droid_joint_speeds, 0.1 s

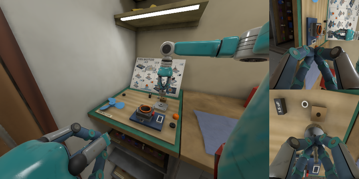R joints 15 74 -17 95 75 -90 -148, 386 -538 1017, 0 -1 -100, -95 32 0, 3, tips 0 -8 123, 9 0 123, 0 9 123, -8 0 122. L joints 20 13 -66 133 0 -69 -114, 265 -92 1077, 46 -76 -46, 74 4 67, 3, tips 0 8 122, 7 0 122, 0 -8 123, -7 0 122. Torso joints 601. Base. Head -44 24. Camera 142 -64 1229, 66 -63 -41, -69 -72 0

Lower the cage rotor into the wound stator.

[0.20, -0.05, -0.05, 0.67, 0.05, -0.31, 0.73, 1.00, 0.000, 0.000, 0.000, -0.011, 0.000, -0.010, 0.000, -0.009, -0.010, 0.010, 0.000, -0.010, 0.00, 0.00, 0.00, 0.00, 0.00, 0.00, 0.00, 1.00, 0.000, 0.000, 0.000, 0.000, 0.000, 0.000, 0.000, 0.000, 0.000, 0.000, 0.000, 0.000, 0.000, 0.000, 0.000, 0.00, 0.00, 0.00]
